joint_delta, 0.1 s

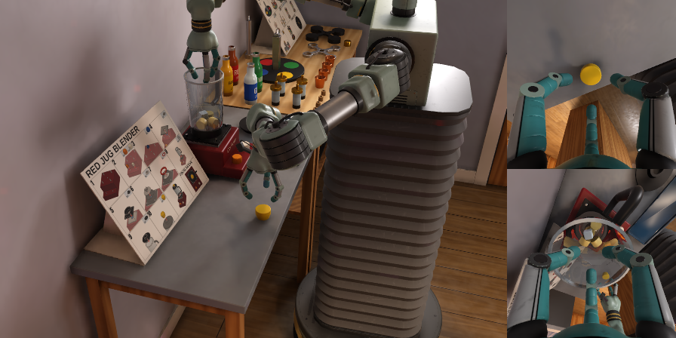R joints 106 -1 -107 54 -99 103 20, 595 22 314, 0 1 -100, -100 2 0, 39, tips 0 -28 147, 23 13 146, -24 13 146. L joints 76 60 -104 129 -139 89 -43, 348 273 90, 0 0 -100, 0 -100 0, 64, tips 0 40 146, 35 -20 147, -34 -20 146. Torso joints 465. Base. Camera 57 1598 1084, 19 -81 -56, -97 -23 0

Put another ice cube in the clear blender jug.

R501504501509499498505501t500501500i500500500m500500500 L500500500500500500500499t500499500i499500499m500500500 B500500500
